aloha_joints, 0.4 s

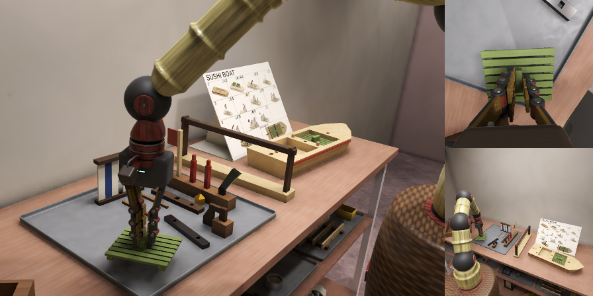R joints -27 29 30 79 0 42 102, 597 293 75, 0 0 -100, -96 -27 0, 11. Torso joints 249. Camera 133 919 562, 42 -84 -35, -88 -47 8
[-0.477, 0.509, 0.519, 1.377, -0.004, 0.731, 1.777, 0.08, 0.249]

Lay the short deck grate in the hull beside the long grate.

[-0.386, 0.367, 0.514, 1.478, -0.004, 0.778, 1.714, 0.00, 0.249]
